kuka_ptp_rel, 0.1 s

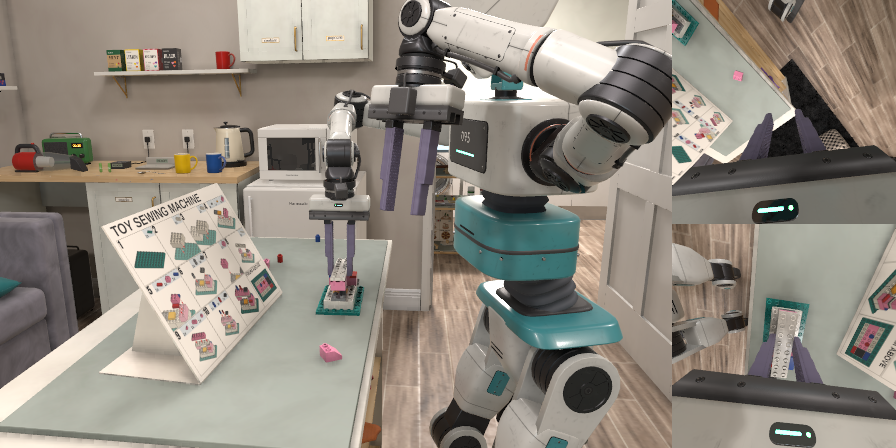R joints 103 28 -109 112 -84 75 5, 393 -90 913, 0 -1 -100, 97 -24 1, 31. L joints 134 65 -97 121 -69 110 -81, 353 313 1141, 15 13 -98, -68 73 -1, 41. Torso joints 367. Base. Camera 541 1061 1303, -12 -96 -24, -99 12 -2

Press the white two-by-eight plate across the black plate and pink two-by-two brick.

R: PTP_REL {A1 -0.30, A2 -0.15, A3 -0.17, A4 -0.12, A5 -0.31, A6 -0.21, A7 0.09}
R: GRIP(0.0)
L: PTP_REL {A1 -0.04, A2 0.01, A3 -0.02, A4 -0.06, A5 -0.05, A6 -0.01, A7 -0.08}
